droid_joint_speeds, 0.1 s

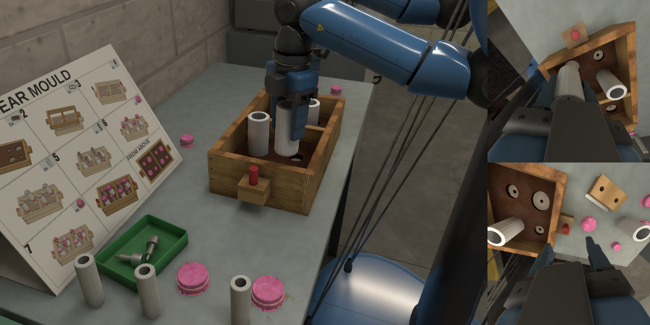R joints -9 -12 122 1 -110 -17, 348 -173 179, 0 1 -100, 44 -90 -1, 65. L joints -7 -20 127 0 -107 63, 305 187 172, 0 1 -100, 82 -57 0, 47. Torso joints 828. Base. Camera 128 869 555, 30 -77 -55, -93 -37 0

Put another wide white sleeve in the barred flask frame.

[0.80, 0.12, -0.29, -0.01, 0.14, -0.46, 0.31, -0.21, 0.01, -0.46, -0.03, 0.44, 0.41, 0.53, 0.001, 0.000, 0.000, 0.00]
